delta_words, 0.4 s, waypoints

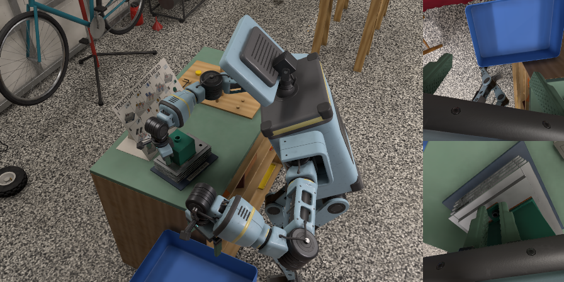R -236 1298 1202, 8 99 9, -45 -4 89, 17. L -62 1142 714, 0 100 0, -66 0 75, 110. Base. Camera 1399, -3 70 71, 100 4 0

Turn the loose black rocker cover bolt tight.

R right 3 down 1 near 2 tipnear 4 ccw 51 tipright 5 open 6 L right 0
